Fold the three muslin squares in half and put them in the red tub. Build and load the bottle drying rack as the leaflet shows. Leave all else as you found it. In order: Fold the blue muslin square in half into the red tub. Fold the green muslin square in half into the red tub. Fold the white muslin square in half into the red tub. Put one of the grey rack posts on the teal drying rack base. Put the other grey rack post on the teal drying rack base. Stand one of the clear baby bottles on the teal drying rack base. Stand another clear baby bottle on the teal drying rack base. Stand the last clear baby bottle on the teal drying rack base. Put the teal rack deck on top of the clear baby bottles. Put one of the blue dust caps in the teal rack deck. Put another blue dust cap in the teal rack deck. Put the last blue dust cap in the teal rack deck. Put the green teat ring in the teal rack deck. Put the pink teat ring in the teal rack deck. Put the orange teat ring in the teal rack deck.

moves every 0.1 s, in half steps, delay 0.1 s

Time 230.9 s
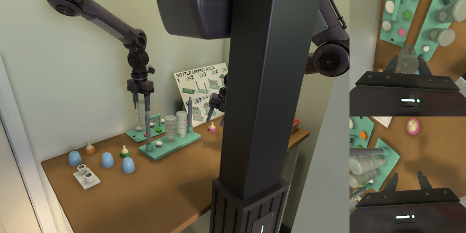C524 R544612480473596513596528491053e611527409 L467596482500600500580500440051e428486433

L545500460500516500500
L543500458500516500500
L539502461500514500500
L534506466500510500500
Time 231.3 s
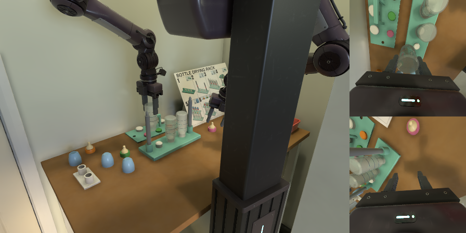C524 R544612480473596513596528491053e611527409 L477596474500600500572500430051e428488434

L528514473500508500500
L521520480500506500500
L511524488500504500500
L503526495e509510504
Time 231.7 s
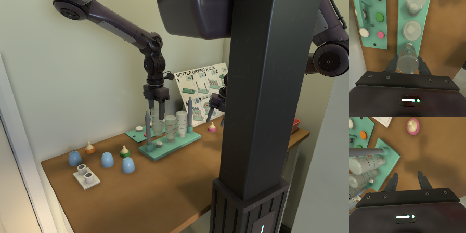C524 R544612480473596513596528491053e611527410 L482600469500600500568500426051e430491434

L501526496e509508504
L500522498
L500514498
L498508498
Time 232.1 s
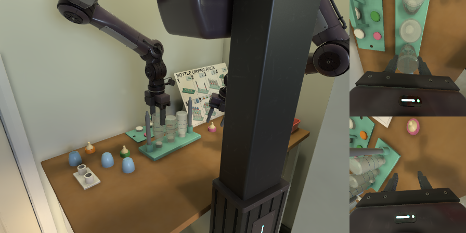C524 R544612480473596513596528491053e611527410 L482605469500600500567500426051e432493435

hold
hold
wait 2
L499502496
L499506496
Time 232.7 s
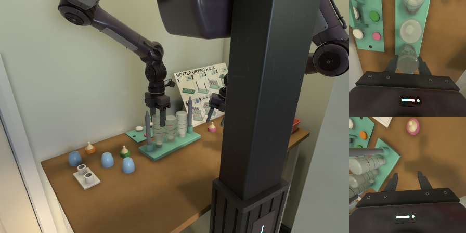C524 R544612480473596513596528491053e611527410 L482606469500600500567500426051e432493435

L499508496
L498508498
L498508498
L500510498
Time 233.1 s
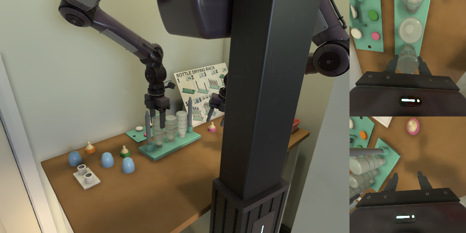C524 R544612480473596513596528491053e611527410 L482608469500600500567500426051e433495434

L500510498
L500508498
L500508498
L498510498
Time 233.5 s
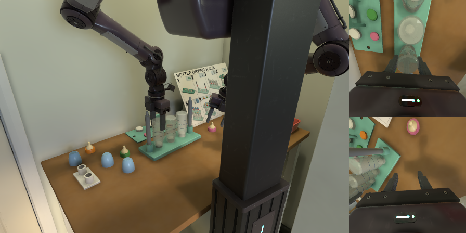C524 R544612480473596513596528491053e611527410 L482611469500600500567500426051e434496434

L500510498
L500510498
L500510498
L500508498
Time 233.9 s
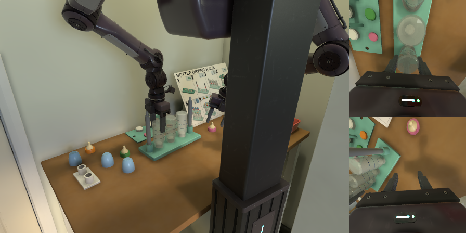C524 R544612480473596513596528491053e611527410 L482613469500600500567500426051e435497434

L500498498
hold
hold
hold
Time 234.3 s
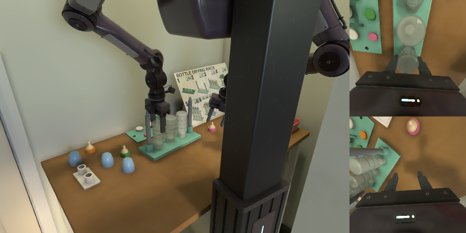C524 R544612480473596513596528491053e611527410 L482613469500600500567500426051e434497434

hold
hold
L499498496500500500517
L498498498
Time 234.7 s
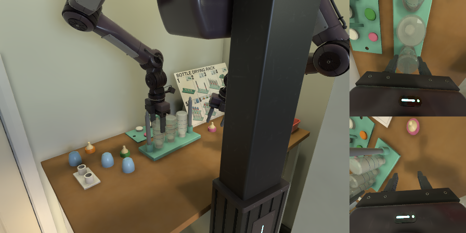C524 R544612480473596513596528491053e611527409 L482613469500600500567500426051e434497434

hold
hold
hold
hold
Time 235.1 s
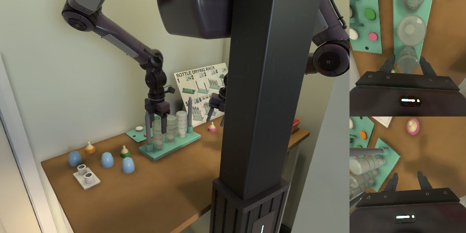C524 R544612480473596513596528491053e611527410 L482613469500600500567500426068e434497434

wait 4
L498500498
hold
hold
hold
L500494498
L500484498
L500470498
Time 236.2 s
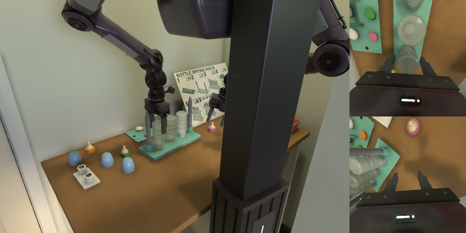C524 R544612480473596513596528491053e611527410 L482612468500600500567500426068e434496434

L500460498
L499452496
L498448500500500500497
L498450510500500500497
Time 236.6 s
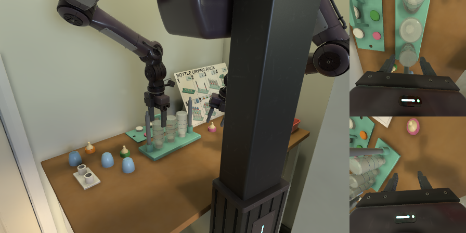C524 R544612480473596513596528491053e611527410 L482603469500600500567500426068e430491434

L495456524e496470509
L491466543500502500500e509474518
L487474561500502500491e518480522
L485478572500502500500
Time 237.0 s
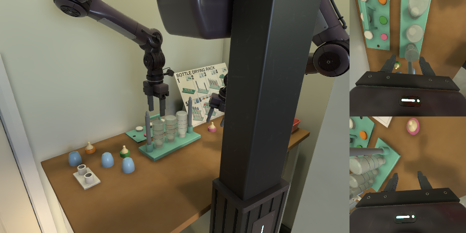C524 R544612480473596513596528491053e611527410 L480594476500600500567500426058e432486437

L484480578500502500495
L483482580500502500500
L483482580500502500494
L486482579502502500500
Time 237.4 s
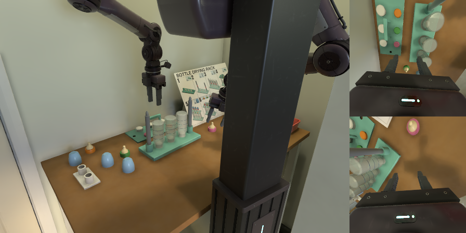C524 R544612480473596513596528491053e611527409 L477590494500600500566500425046e440484443

L486482579502502500496
L485484571
L486486560500502500500
L489490543
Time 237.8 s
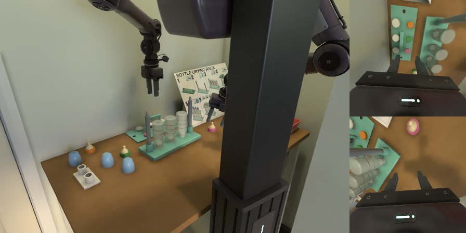C524 R544612480473596513596528491053e611527409 L474586512500600499565499424041e454484450

L493492523
L496496507502500500500
L496498499
hold
